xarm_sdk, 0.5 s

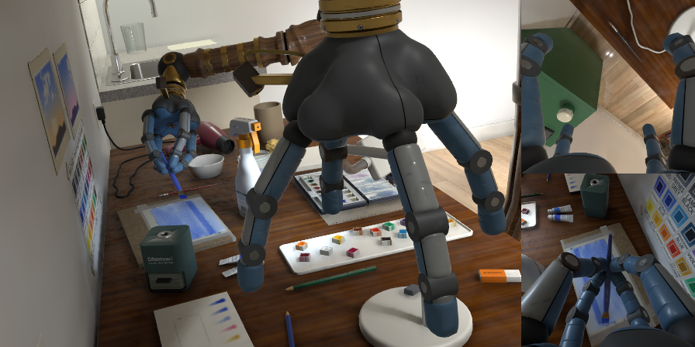R 822 -153 135, 22 76 -61, 60 -60 -53, 8, tips 0 -14 177, 14 2 177, 2 14 177, -14 -2 176. L 680 661 288, 0 0 -100, 0 -100 0, 195, tips 0 110 179, 110 0 179, 0 -110 179, -110 0 179. Base. Camera 848 1082 526, -17 -93 -34, -97 22 -12
right.set_servo_cartesian([822.3, -152.5, 134.7, -138.8, -36.0, 17.6])
right.set_gripper_position(35)
right.move_thumb(0.0, -13.7, 176.7)
right.move_index(14.0, 1.8, 177.1)
right.move_middle(1.6, 13.9, 177.4)
right.move_ring(-13.5, -2.3, 176.5)
left.set_servo_cartesian([680.1, 661.3, 288.4, 180.0, 0.1, 0.0])
left.set_gripper_position(850)
left.move_thumb(0.0, 109.7, 178.8)
left.move_index(109.8, 0.0, 178.8)
left.move_middle(0.0, -109.8, 178.8)
left.move_ring(-109.8, 0.0, 178.8)
base.move(0.0, 0.0, 0.0)

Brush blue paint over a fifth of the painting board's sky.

right.set_servo_cartesian([822.7, -150.8, 122.9, -138.9, -36.0, 17.6])
right.set_gripper_position(0)
right.move_thumb(5.0, 4.3, 165.7)
right.move_index(-10.8, -13.5, 158.2)
right.move_middle(-14.4, -11.1, 160.3)
right.move_ring(6.7, 14.2, 163.3)
left.set_servo_cartesian([680.3, 661.1, 288.5, 180.0, 0.1, 0.0])
base.move(0.1, -0.2, 0.0)
